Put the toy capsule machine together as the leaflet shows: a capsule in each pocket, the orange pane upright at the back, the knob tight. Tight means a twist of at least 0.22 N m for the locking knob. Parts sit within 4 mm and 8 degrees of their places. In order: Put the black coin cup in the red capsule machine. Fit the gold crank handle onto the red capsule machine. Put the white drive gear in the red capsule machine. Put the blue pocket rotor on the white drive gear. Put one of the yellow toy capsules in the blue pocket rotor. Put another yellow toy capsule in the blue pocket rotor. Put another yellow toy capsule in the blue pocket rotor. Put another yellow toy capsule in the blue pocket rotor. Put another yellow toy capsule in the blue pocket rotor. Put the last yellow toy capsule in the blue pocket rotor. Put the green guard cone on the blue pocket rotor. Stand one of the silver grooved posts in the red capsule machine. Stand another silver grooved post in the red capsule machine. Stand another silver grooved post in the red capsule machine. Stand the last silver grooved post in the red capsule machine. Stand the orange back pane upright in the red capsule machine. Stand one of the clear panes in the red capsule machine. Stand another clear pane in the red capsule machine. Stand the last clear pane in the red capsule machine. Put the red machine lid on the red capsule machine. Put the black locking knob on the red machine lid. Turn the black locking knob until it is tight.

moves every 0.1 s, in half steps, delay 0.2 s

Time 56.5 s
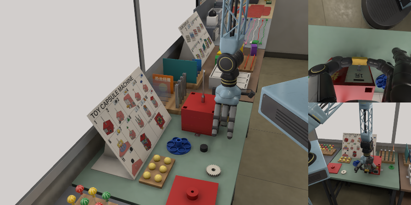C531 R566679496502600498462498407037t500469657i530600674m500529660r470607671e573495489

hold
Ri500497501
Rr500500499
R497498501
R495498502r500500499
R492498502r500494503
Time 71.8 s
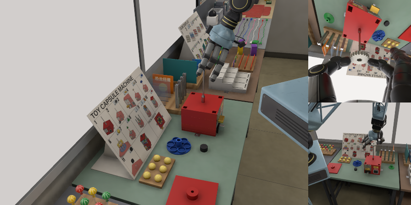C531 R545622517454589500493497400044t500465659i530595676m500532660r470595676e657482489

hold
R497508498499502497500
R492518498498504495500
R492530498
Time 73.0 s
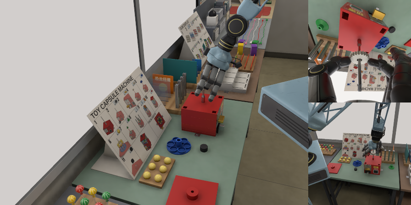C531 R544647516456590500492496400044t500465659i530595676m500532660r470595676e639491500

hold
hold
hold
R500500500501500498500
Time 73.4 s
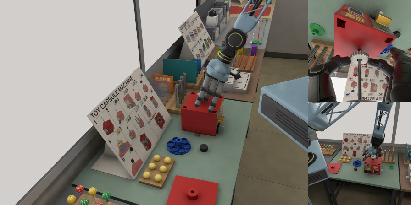C531 R544657517456590501491496400044t500465659i530595676m500532660r470595676e631495504

R500504500
R500508500
R500512500
R500512500
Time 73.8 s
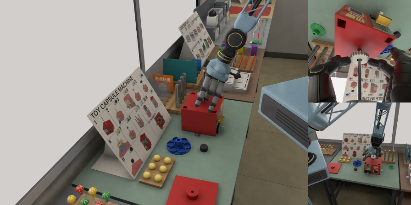C531 R544657517457590501491497400044t500465659i530595676m500532660r470595676e629494503

R501510498
R501510498
R501512498
R500498500
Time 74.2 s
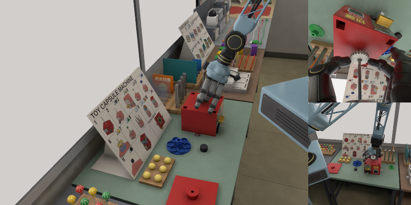C531 R544660517457590501491497400044t500465659i530595676m500532660r470595676e627496504

hold
hold
hold
hold
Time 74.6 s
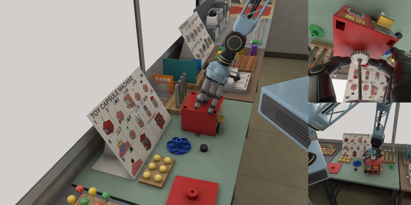C531 R544660517457590501491497400044t500465659i530595676m500532660r470595676e626496504

hold
R501500498
R501504498
R501508498
R501510498
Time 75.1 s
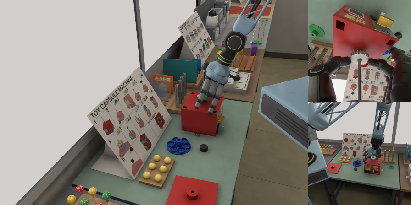C531 R544660517457590501491497400044t500465659i530595676m500532660r470595676e626496504

R501512498
R503512499
R503514499
R503514499t500518491m500474488
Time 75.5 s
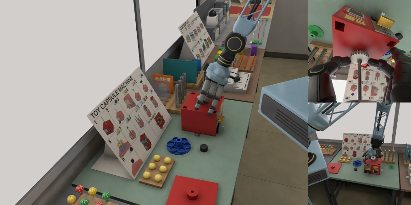C531 R544661517457590501491497400044t500465659i530596676m500532660r470595676e625496505

R501514498
hold
hold
R500498500
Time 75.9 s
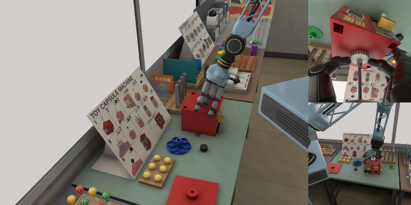C531 R544664517457590501491497400044t500465659i530599674m500532660r470595676e624498506

hold
hold
hold
hold
hold
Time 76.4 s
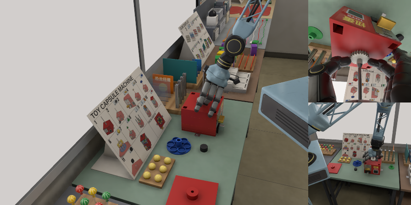C531 R544664517457590501491497400044t500465659i530599674m500532660r470595676e624498506

Rt500510495i500497501m500485494
R501500498t500501500i500499500m500498500
Rt500500501i500500501m500501500
Rt500499502i500500501
R502500501500500500500t500499503i500499500m500502500
Rt500498503i500500499m500502500
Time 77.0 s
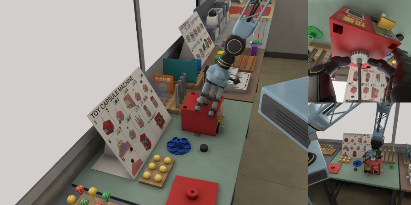C531 R544664516457590501491497400044t500464659i530600674m500532661r470595676e624498505

Rt500496507m500505504
Rt500495506i500511494m500507507r500514492
Rt500496503i500514492r500519489
Rt500498500i500516490m500502504r500520488
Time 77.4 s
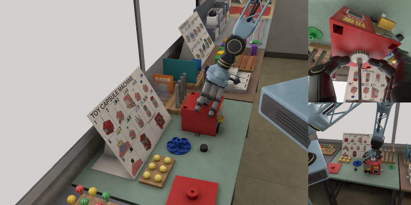C531 R544664517457590501491497400051t500461664i530601673m500536663r470595676e624498505

Rt500495500i500514490m500500501r500517488
Rt500497498i500511491r500512491
R500500500t500498497r500508493
R500498500t500499497i500504497
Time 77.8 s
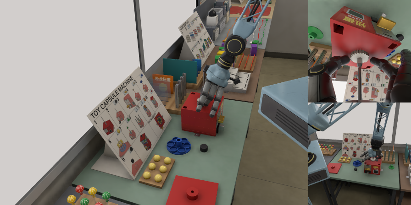C531 R544663517457590501491497400057t500460666i530619662m500540668r470618663e624498505

R498494499t500500499r500502498
R499490497t500500502
R501490498
R502492501
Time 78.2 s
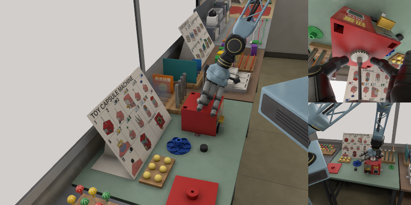C531 R544663517457590501491497400058t500458663i530625657m500540668r470624657e624497505

R502494501
hold
hold
hold
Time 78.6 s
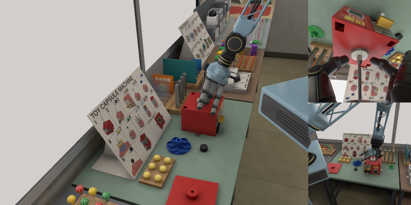C531 R544661517457590501491497400058t500458665i530624657m500540668r470625657e626496504

R507486499
R514472499
R516466500
R514470499
R507482499
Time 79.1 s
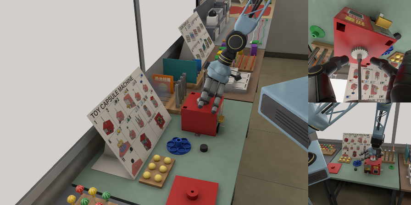C531 R545658516457590501491497400058t500458665i530624657m500540668r470625657e629495503

hold
hold
hold
Rt500498502m500502502
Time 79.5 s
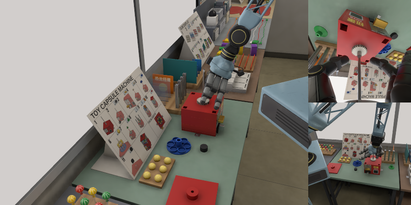C531 R547654516457590501491497400058t500458665i530624657m500540668r470625657e634492502

Rt500486509m500514508
Rt500467513m500532512
Rt500459510m500541509
Rt500465504m500535503
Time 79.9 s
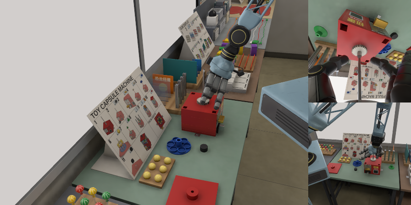C531 R547654516457590501491497400065t500455668i530624657m500544670r470625657e634493502

Rm500521498
hold
Rt500494498m500503499
hold
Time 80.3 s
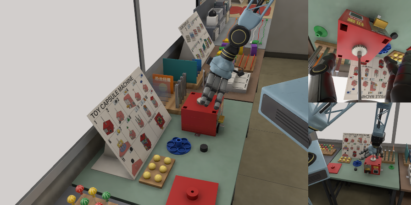C531 R547654516457590501491497400151t500413678i530624657m500587679r470625657e634493502

R496482495t500500498m500496500
R490454485t500505499m500492500
R483424477t500508499m500489500
R478406469500498500500t500510500m500489500
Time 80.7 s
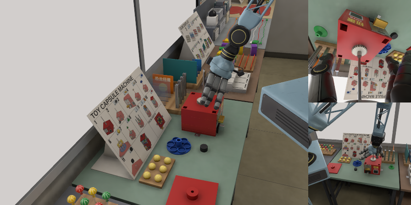C531 R547654516457590501491497400152t500409676i530624657m500589678r470625657e634492501

R477398467t500510500m500489500
R476396466500498500500t500509500m500490500
R473398462t500507500m500489500
R471398461t500506500m500489500
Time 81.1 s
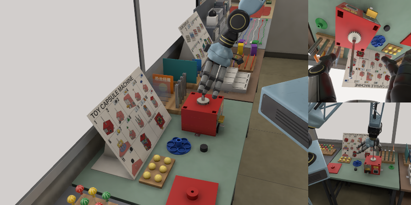C531 R543636511457590501491497400132t500420676i530624657m500575678r470625657e640481492

R471400458497496501500t500506500m500488500
R471400454t500507500m500488500
R468408447t500508499m500488500
R462416437499496502500t500509499m500488500e504458445
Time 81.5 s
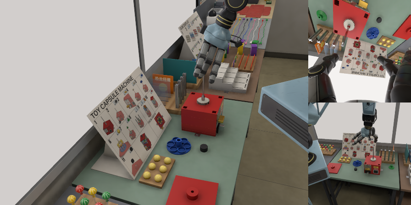C531 R538615502458591501492498400111t500428676i530624657m500562678r470625657e646470480

R462452433t500509500m500488500e481468460
R465506439497496501500t500509500m500488500e459486491
R469550448497496501500t500510500m500488500e440502517
R476568466t500510500m500488500e432510526
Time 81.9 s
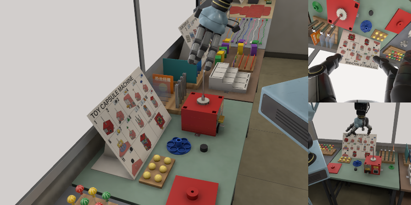C531 R532599490458591501494498400088t500437676i530624657m500548678r470625657e646461469

R485568478500498500500t500510500m500489500
R490566485500498500500t500510500m500495500
R491566488500498500500t500511500m500496500
R492566491t500512500
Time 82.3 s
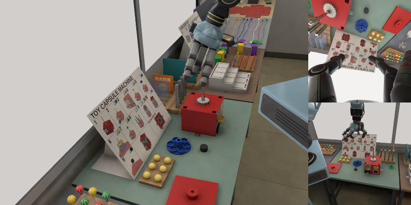C531 R527611482458591499496497400064t500447676i530624657m500534678r470625657e632462472

R492564493t500512500
R492562493501498498500t500508500
R491562495t500507499i500499501m500488497r500497503
R493564496t500501500i500500499m500499500r500501500
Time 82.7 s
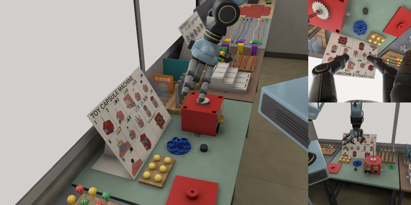C531 R525625480457590498497496400048t500459676i530624657m500531678r470625657e616465476

R493570496t500504500m500502500e413532511
R491584495r500501499e408548521
R490602497500498500500i500505496e396564529
R488610498i500505496e389576529
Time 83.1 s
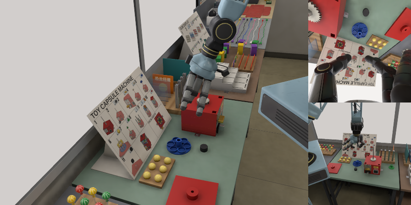C531 R523638479458591497498496400040t500464676i530622660m500527677r470625657e599470478

R489610496r500502498e397582527
R492608498503500499500e405588527
R492602498e417588525
R492584498e438574520
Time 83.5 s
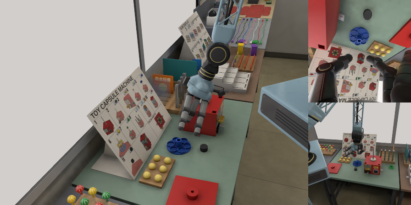C531 R521660479457590496499495400040t500467676i530624658m500531678r470623659e580486485

R497560498500500500500r500503497e457552510
R498528499e477526503
hold
hold
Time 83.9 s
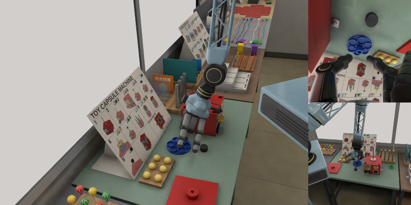C531 R519677478457590496499495400040t500467676i530625657m500531678r470623659e567501490

hold
hold
R491518500
R484536500
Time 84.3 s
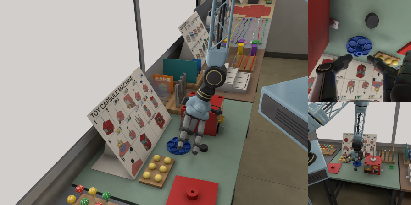C531 R519678478457590496499496400040t500467676i530625657m500531678r470622659e566502490

R479544500
R484534500t500502500m500499500r500502498
R491520500t500505500m500496500
R496510500
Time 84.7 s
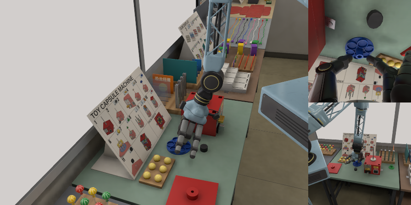C531 R516684478457590496500495400040t500467676i530625657m500531678r470622659e562508491

Rt500505500m500496500r500503497
Rt500505500m500496500
R503500499t500505500m500496500
Rt500505500m500496500
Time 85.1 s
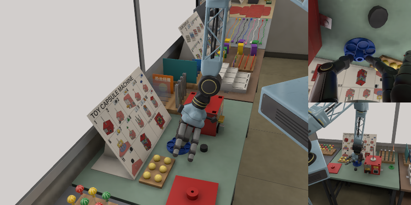C531 R515687478457590496499495400032t500472676i530625657m500527678r470621660e560511491

Rt500505500m500496500
R500500500t500505500m500496500
Rt500501500m500499500
Rt500509496i500498502m500485494r500502498
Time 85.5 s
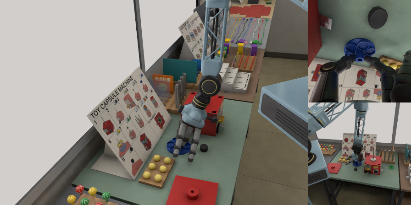C531 R515687478457590496499496400023t500477676i530625657m500523678r470621660e560511491

Rt500518492i500494505m500471487r500498501
Rt500525488i500492506m500462480r500495504
Ri500492506m500463481r500493505
Rt500524489i500492506r500495504
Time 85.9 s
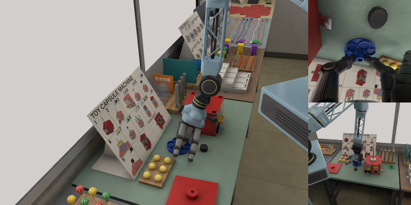C531 R515687478457590496499496400019t500479675i530623659m500521677r470619662e560511491

Ri500492505r500497502
Rt500523490i500492505m500463481r500499500
Ri500492505
R501484503i500492505r500501499
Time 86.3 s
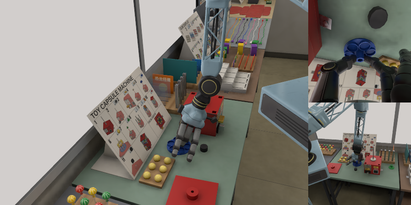C531 R515687478457590496499496400017t500480674i530613666m500521677r470609670e560511491

R503456506500498500500i500492505
R508426514500494500500i500492504
R515402522500492500500i500492504
R517400530500492500500
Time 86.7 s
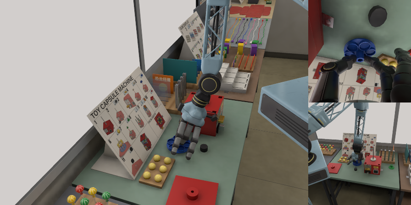C531 R515684479458590496500496400017t500480674i530603672m500521677r470603673e562508490

R517410528500492500500
R513422526500494500500
R511428525500494500500
R512432523498494499500
